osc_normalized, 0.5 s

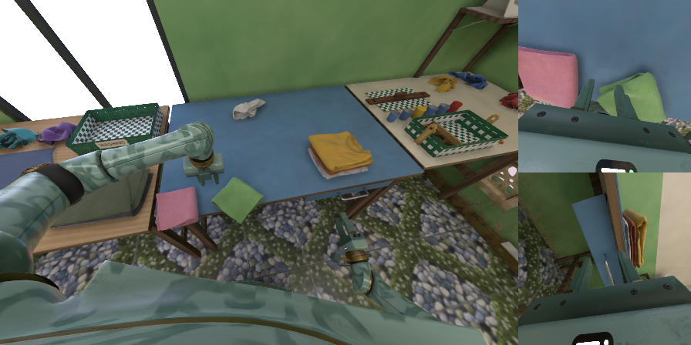R 423 -261 725, 96 27 -1, 2 -3 100, 46. L 435 232 856, 2 7 -100, 35 -94 -6, 37. Base. Head 9 54. Camera 136 11 1370, 58 9 -81, 15 -99 0

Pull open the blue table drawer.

[0.325, -0.404, -0.093, -0.035, -0.016, -0.293, 0.16, 0.000, 0.000, 0.000, 0.000, 0.000, 0.000, 0.33, 0.000, 0.000, 0.000, 0.000, 0.000]
